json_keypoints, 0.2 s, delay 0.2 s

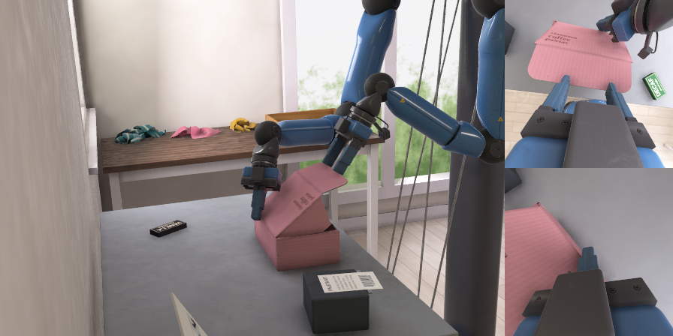R 612 -29 92, 41 41 -81, 72 -69 1, 0. L 419 40 209, 53 -13 -84, -24 -97 0, 70. Base. Camera 1247 1287 622, -42 -87 -27, -90 44 -5
{"right": {"points": [563.0, -78.4, 189.5, 605.1, -21.9, 91.8, 619.5, -35.7, 92.1]}, "left": {"points": [355.9, 55.7, 309.8, 408.7, -3.6, 209.2, 430.2, 84.0, 209.3]}, "base": [0.0, 0.0, 0.000]}

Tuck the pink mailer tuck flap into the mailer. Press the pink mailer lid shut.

{"right": {"points": [562.3, -77.9, 185.1, 602.7, -21.4, 86.7, 617.2, -35.1, 86.8]}, "left": {"points": [361.8, 53.7, 263.9, 417.1, -5.7, 164.7, 438.3, 82.1, 165.0]}, "base": [0.2, 0.0, 0.000]}
